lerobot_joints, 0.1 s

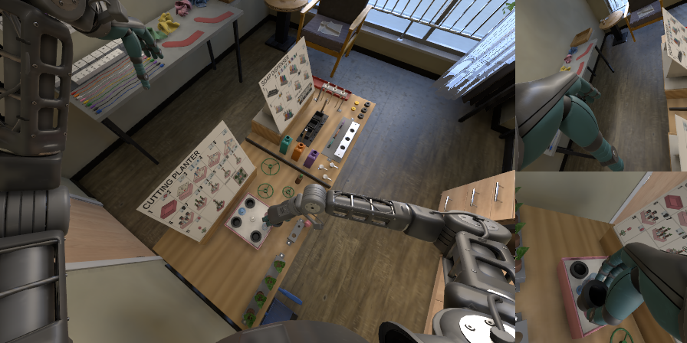R joints 33 56 -73 120 71 -47 -40, 308 -105 170, 0 0 -100, -4 100 0, 44, tips 15 15 124, 24 74 125, 6 74 125, -10 41 57. L joints 79 26 -43 77 50 -94 22, 680 184 600, 0 0 -100, -98 18 0, 96, tips 15 12 123, 21 -106 124, 4 -106 125, -13 -107 122. Torso joints 553. Base. Head -10 66. Camera 219 -10 893, 40 -7 -91, -17 -99 0
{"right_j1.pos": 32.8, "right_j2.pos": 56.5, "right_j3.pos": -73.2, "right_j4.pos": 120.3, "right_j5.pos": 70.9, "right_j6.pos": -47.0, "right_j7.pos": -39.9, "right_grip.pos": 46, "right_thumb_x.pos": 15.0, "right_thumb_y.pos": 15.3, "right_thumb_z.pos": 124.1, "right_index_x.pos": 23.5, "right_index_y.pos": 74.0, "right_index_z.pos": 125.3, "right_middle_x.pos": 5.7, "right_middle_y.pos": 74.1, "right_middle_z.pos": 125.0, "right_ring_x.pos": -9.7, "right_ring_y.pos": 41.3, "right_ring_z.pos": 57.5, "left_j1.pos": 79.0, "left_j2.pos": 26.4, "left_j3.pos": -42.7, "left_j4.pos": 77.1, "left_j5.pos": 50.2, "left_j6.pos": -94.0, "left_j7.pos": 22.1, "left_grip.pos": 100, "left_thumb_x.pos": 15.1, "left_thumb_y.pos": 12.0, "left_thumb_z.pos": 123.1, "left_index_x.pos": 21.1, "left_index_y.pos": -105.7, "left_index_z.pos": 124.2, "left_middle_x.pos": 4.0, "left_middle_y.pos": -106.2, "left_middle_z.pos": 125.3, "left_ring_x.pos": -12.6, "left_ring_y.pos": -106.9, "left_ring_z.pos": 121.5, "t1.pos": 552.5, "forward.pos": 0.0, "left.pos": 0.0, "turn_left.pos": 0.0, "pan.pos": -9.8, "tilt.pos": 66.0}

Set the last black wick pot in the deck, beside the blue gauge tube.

{"right_j1.pos": 35.0, "right_j2.pos": 52.0, "right_j3.pos": -72.2, "right_j4.pos": 115.8, "right_j5.pos": 72.1, "right_j6.pos": -49.0, "right_j7.pos": -39.6, "right_grip.pos": 30, "right_thumb_x.pos": 15.6, "right_thumb_y.pos": 33.4, "right_thumb_z.pos": 121.1, "right_index_x.pos": 22.7, "right_index_y.pos": 66.0, "right_index_z.pos": 124.0, "right_middle_x.pos": 5.6, "right_middle_y.pos": 66.0, "right_middle_z.pos": 122.9, "right_ring_x.pos": -9.7, "right_ring_y.pos": 41.5, "right_ring_z.pos": 57.3, "left_j1.pos": 79.0, "left_j2.pos": 26.4, "left_j3.pos": -42.7, "left_j4.pos": 77.2, "left_j5.pos": 50.3, "left_j6.pos": -94.0, "left_j7.pos": 22.1, "left_grip.pos": 100, "left_thumb_x.pos": 15.0, "left_thumb_y.pos": 12.0, "left_thumb_z.pos": 123.1, "left_index_x.pos": 21.1, "left_index_y.pos": -105.7, "left_index_z.pos": 124.2, "left_middle_x.pos": 4.0, "left_middle_y.pos": -106.2, "left_middle_z.pos": 125.3, "left_ring_x.pos": -12.6, "left_ring_y.pos": -106.9, "left_ring_z.pos": 121.5, "t1.pos": 552.5, "forward.pos": -0.1, "left.pos": 0.0, "turn_left.pos": 0.0, "pan.pos": -9.6, "tilt.pos": 65.9}
